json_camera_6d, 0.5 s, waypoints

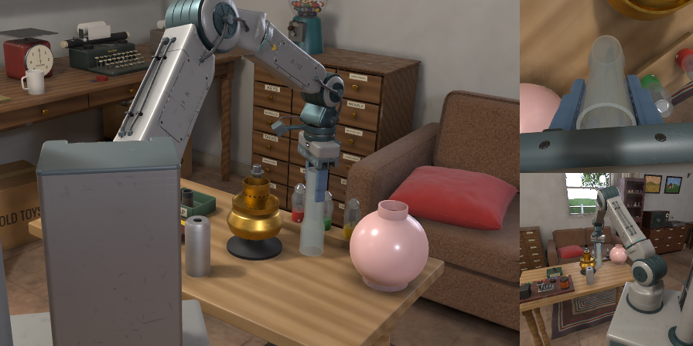R 117 40 1405, -4 94 35, -31 -34 89, 41. Base. Camera 1460, 3 -93 -36
{"arm": {"position": [0.117, 0.040, 1.405], "rotation": [-0.950, 0.078, -0.304, -0.312, -0.345, 0.886], "gripper": 0.041}, "base": [0.000, 0.000, 0.000]}

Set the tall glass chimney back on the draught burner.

{"arm": {"position": [0.106, -0.068, 1.367], "rotation": [-0.939, 0.091, -0.331, -0.341, -0.344, 0.875], "gripper": 0.035}, "base": [0.000, 0.000, 0.000]}
